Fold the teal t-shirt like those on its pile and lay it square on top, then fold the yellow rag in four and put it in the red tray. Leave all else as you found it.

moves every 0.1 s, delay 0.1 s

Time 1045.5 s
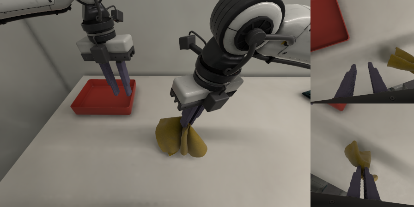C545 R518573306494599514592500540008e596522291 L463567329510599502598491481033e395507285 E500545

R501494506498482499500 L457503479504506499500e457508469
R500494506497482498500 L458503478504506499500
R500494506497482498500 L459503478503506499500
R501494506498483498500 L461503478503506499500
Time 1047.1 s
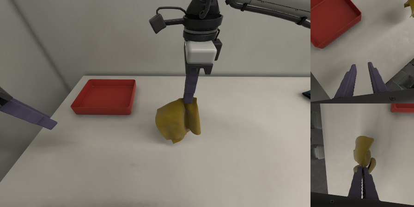C545 R520562319507600500506500600004e584506292 L419570303520596521585493448033e359529236 E500545

R501493509500482496500e489488499
R501494509501483495500e490487498
R501495509501483495500e491489498
R501495508501482495500e492494500
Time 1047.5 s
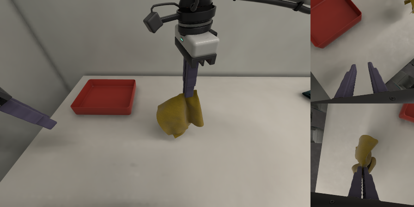C545 R520559323514599503479500598004e580501292 L419570303520596521585493448033e359529236 E500545

R501496508502482495500e493494499
R501496509502482496500e494489496
R501497508502482496500e496490496
R501499508503482496500e498495498
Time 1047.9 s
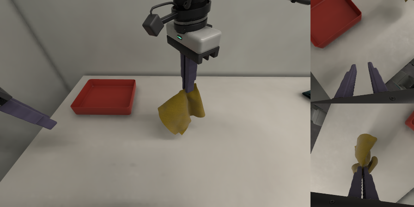C545 R521558327519598510453500588004e577498291 L419570303520596520585493448033e359529236 E500545

R501500508503482496500
R501500508503483496500
R501500508503483496500
R501500508504482496500
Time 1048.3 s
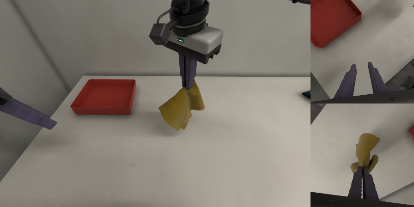C545 R521557330521596520431500573004e577498290 L419570303520596520585493448033e359529236 E500545

R501500507504482496500
R501500507504482497500
R501499507505483497500
R501499507505483497500
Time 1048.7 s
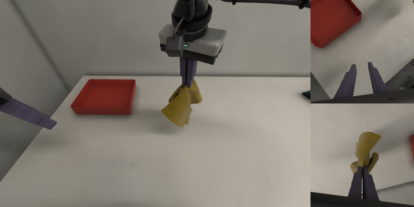C545 R522558333519593532414500551004e581498289 L419570303520596520585493448033e359529236 E500545

R501500506505482497500
R501500506505482498500
R501500506505482499500
R500500505505482499500
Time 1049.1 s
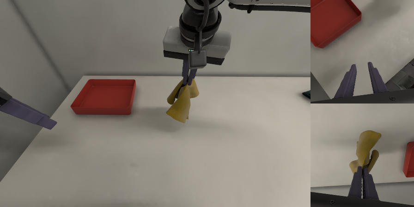C545 R522557336511590543403500526004e587500288 L419570303520596520585493448033e359529236 E500545

R500500505506483499500
R501500505506483499500
R501500504505482500500
R500500504505482500500
